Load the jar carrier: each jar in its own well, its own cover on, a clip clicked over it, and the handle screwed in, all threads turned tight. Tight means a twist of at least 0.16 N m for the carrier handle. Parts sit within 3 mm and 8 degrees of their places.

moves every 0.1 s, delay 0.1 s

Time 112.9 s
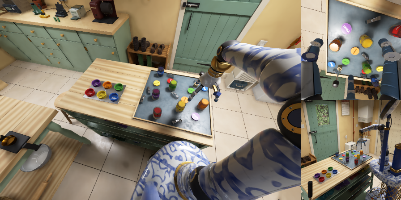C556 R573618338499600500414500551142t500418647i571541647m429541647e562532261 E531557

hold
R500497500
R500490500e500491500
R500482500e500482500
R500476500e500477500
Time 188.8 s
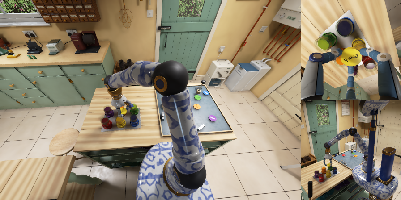C550 R455647348499600501416500446050t500468646i529517646m471517646e516546307 E496550

R488518491
R496512497
hold
hold
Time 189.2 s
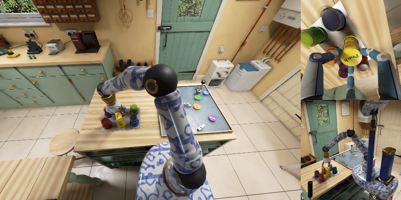C550 R448653343499600501418500443050t500468646i529517646m471517646e511549309 E496550

hold
R502504501499500500500
R502509501498500499500
R502511501
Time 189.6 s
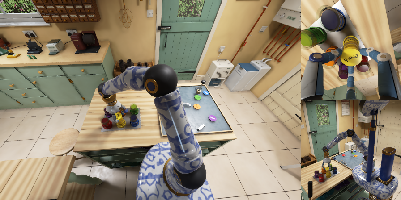C550 R448654344499600500418500443050t500468646i529517646m471517646e511550309 E496550

R501510500
R501510500
R500509500t500507498i490495497m510494497
R500505500t500502499i497498499m503498499
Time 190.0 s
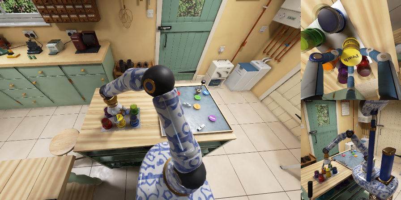C550 R449659344500600500418500443050t500468646i529517646m471517646e509552312 E496550

Rt500499500i501500500m499500500
R500502500t500499500i501501500m499501500
Rt500498500i502501500m499501500
Rt500498500i502501500m498501500
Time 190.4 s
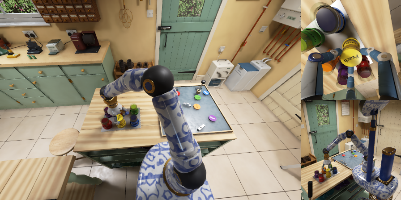C550 R449660344500600500418500443054t500466646i531517646m469518646e509552312 E496550

Rt500496500i503502500m497502500
Rt500496500
hold
hold
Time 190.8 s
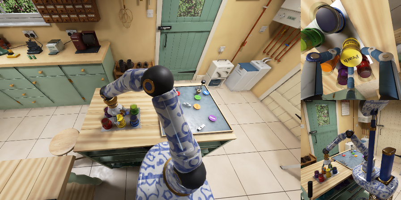C550 R449660344500600500418500443062t500461646i534519646m466519646e509552312 E496550

Rt500499500
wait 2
R502490501t500497501i503502501m497502501
R505482503
R515481510m498501500
R527485518500501500500t500499500
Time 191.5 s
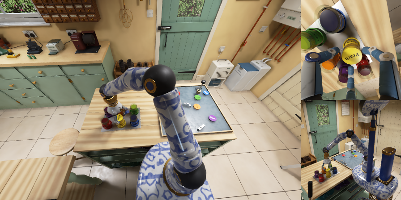C550 R450656344500600500418500443067t500459647i536520647m464521647e511551311 E496550

R538490526500504500500
R545495529500505500500
R548499531500505499500
R547501531500505499500
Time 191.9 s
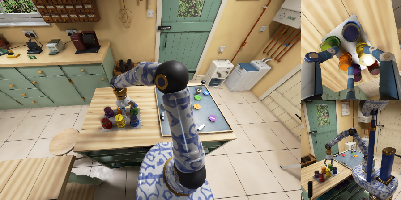C550 R464652354499600500415499447068t500458647i537521647m464521647e520547311 E496550

R547502531500505500500
R547502531500505500500
R547502531500505499500
R547503531500505499500
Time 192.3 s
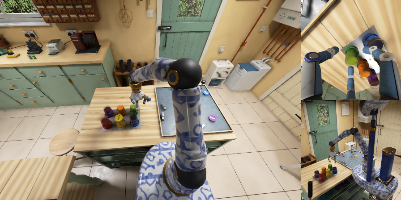C550 R484652367499600500412499453068t500458647i537521647m464521647e528547313 E496550

R548503531500504500500
R548502531501504500500
R547502531501505499500
R547502531500505499500
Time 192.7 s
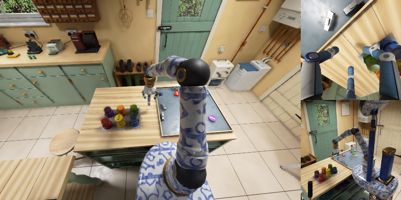C550 R504653381499600499409499459068t500458647i537521647m464521647e537550318 E496550

R547503531500505499500
R547503531501505500500
R546502531501504500500
R547502531501504499500
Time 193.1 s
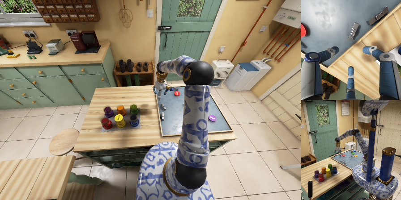C550 R524655394500600499406499466068t500458647i537521647m464521647e544556324 E496550

R547502531500505499500
R547503531500505500500
R546506531501505500500
R546509530501505499500
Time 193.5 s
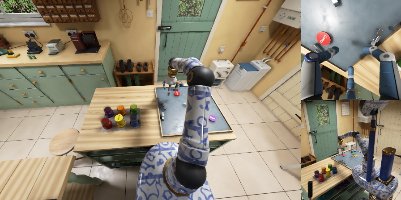C550 R544655408499600499404499472068t500458647i537521647m464521647e552566331 E496550

R542515528501505499500
R537521525
R525524517
R512522509501501499500
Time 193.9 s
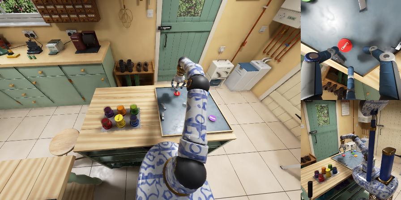C550 R563662419500600499402499478068t500458647i537521647m464521647e557584340 E496550

R503513503
hold
R500500500
hold
